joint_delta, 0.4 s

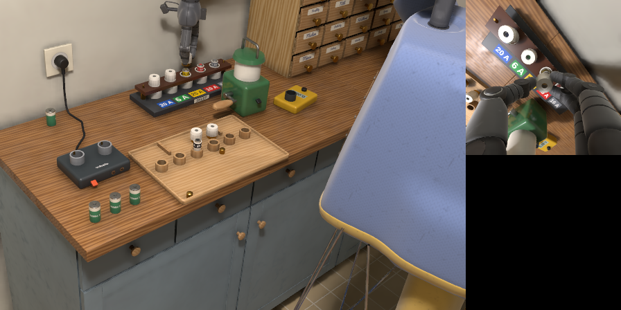R joints 132 20 -144 103 -46 31 -133, 794 -161 992, 1 1 -100, 49 -87 0, 23, tips 0 -24 176, 15 22 178, -15 22 178. Torso joints 627. Camera -201 1221 1817, 41 -71 -57, -83 -55 9

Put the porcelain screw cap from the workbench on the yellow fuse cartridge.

R473521531495463480435485t500510497i500492497m500492498
